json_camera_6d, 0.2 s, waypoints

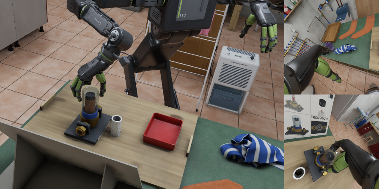R -180 2 1036, -9 82 56, -93 14 -35, 63, tips 15 8 124, 24 85 126, 6 86 125, -10 40 66, -21 39 60. L 400 -190 1077, -12 81 58, -43 -57 70, 96, tips 15 12 123, 21 -106 124, 4 -106 125, -13 -107 122, -28 -104 102. Base. Camera 777, 12 -81 -57
{"right": {"position": [-0.180, 0.002, 1.036], "rotation": [0.367, 0.554, -0.747, -0.926, 0.140, -0.352], "gripper": 0.063, "thumb": [0.015, 0.008, 0.124], "index": [0.024, 0.085, 0.126], "middle": [0.006, 0.086, 0.125], "ring": [-0.010, 0.040, 0.066], "little": [-0.021, 0.039, 0.060]}, "left": {"position": [0.400, -0.190, 1.077], "rotation": [-0.897, 0.158, -0.414, -0.425, -0.568, 0.705], "gripper": 0.096, "thumb": [0.015, 0.012, 0.123], "index": [0.021, -0.106, 0.124], "middle": [0.004, -0.106, 0.125], "ring": [-0.013, -0.107, 0.122], "little": [-0.028, -0.104, 0.102]}, "base": [0.000, 0.000, 0.000]}

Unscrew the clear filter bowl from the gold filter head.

{"right": {"position": [-0.182, 0.001, 1.035], "rotation": [-0.094, 0.559, -0.824, -0.991, -0.136, 0.021], "gripper": 0.063, "thumb": [0.015, 0.007, 0.124], "index": [0.024, 0.086, 0.126], "middle": [0.006, 0.086, 0.126], "ring": [-0.010, 0.040, 0.066], "little": [-0.021, 0.039, 0.060]}, "left": {"position": [0.400, -0.191, 1.078], "rotation": [-0.897, 0.158, -0.413, -0.425, -0.568, 0.705], "gripper": 0.096, "thumb": [0.015, 0.012, 0.123], "index": [0.021, -0.106, 0.124], "middle": [0.004, -0.106, 0.125], "ring": [-0.013, -0.107, 0.122], "little": [-0.028, -0.104, 0.102]}, "base": [0.000, 0.000, 0.000]}
